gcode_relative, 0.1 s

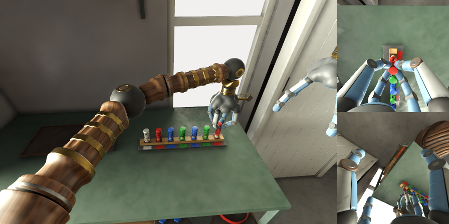R 627 -441 309, 0 0 -100, 0 100 0, 195, tips 0 -110 179, 109 0 179, 0 109 179, -109 0 179. L 742 -182 116, 0 0 -100, -58 -82 0, 20, tips 0 20 177, 19 0 178, 0 -19 178, -21 0 178. Base. Camera 124 5 648, 79 8 -61, 10 -99 0

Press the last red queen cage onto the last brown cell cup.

T2 G91 G1 X-0.9 Y-0.1 Z-1.6 A0.0 B0.0 C0.0 S4.8
